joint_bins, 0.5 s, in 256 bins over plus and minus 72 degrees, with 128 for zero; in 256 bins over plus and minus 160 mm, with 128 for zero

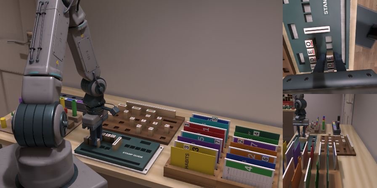R joints -46 34 -15 134 35 15 66, 360 188 848, 0 0 -100, -92 -39 0, 26. Torso joints 559. Base. Camera -271 -719 1532, 63 66 -41, 73 -69 1

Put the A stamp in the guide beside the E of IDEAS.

138 127 128 115 109 141 94 72 128 128 128 128
